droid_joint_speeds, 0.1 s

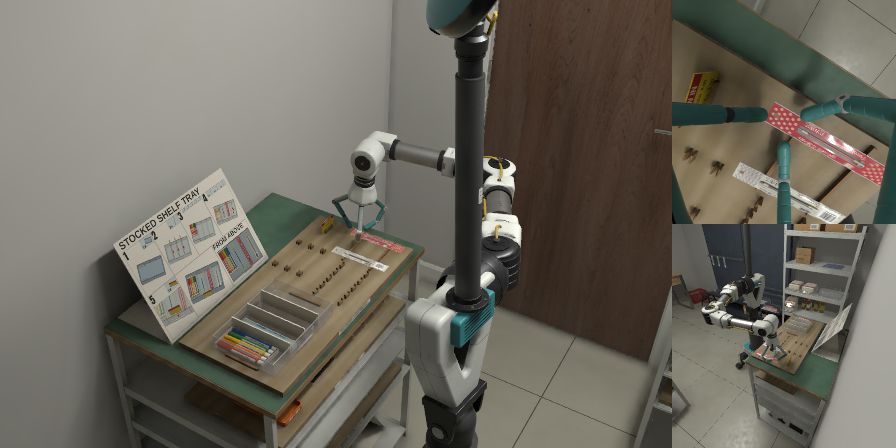R joints 90 64 -83 81 -94 86 9, 608 -403 18, 10 1 -99, -99 -13 -10, 40, tips 0 -26 168, 23 13 168, -23 13 167. Torso joints 283. Base. Camera -610 1147 1491, 52 -62 -59, -77 -64 0

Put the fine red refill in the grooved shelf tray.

[-0.02, 0.00, 0.00, -0.02, 0.00, -0.02, -0.02, 0.77, 0.000, 0.000, 0.000, 0.000, 0.000, 0.000, 0.000, 0.000, 0.000, 0.000, 0.000, 0.000, 0.00]
